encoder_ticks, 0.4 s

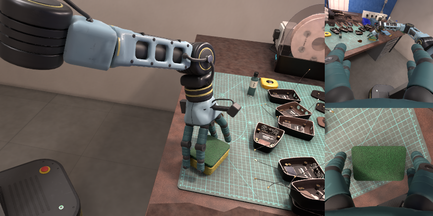R joints -27 88 10 92 68 -68 170, 409 -596 31, 10 -30 -95, -95 -32 0, 112, tips 19 -66 131, 19 66 131, -19 66 131, -19 -66 131. L joints 70 32 -33 72 -53 89 -121, 525 89 398, -16 -96 -21, -92 7 39, 112, tips 19 66 131, 19 -66 131, -19 -66 131, -19 66 131. Torso joints 640. Camera 20 -933 469, 49 67 -55, 83 -56 6
1743,3050,2157,3096,2826,1270,3980,112,19,-66,131,19,66,131,-19,66,131,-19,-66,131,2843,2407,1677,2864,1449,3063,671,112,19,66,131,19,-66,131,-19,-66,131,-19,66,131,640

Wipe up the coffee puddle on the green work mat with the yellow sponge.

1747,3064,2137,3095,2832,1288,3990,84,19,-49,131,19,50,132,-19,50,132,-19,-50,132,2843,2407,1677,2864,1449,3063,671,112,19,66,131,19,-66,131,-19,-66,131,-19,66,131,640
